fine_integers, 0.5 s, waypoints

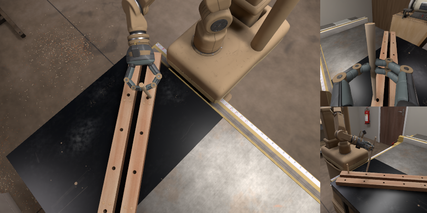R 391 30 260, 57 70 -43, 77 -63 1, 6, tips 0 -12 108, 10 9 109, -10 9 109. Camera 494 240 815, -18 -25 -95, -72 70 -5
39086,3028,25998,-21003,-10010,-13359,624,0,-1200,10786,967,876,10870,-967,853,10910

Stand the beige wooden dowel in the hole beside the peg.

39452,1679,24742,-20996,-10033,-13374,0,0,-334,10252,967,171,10520,-967,-33,10410
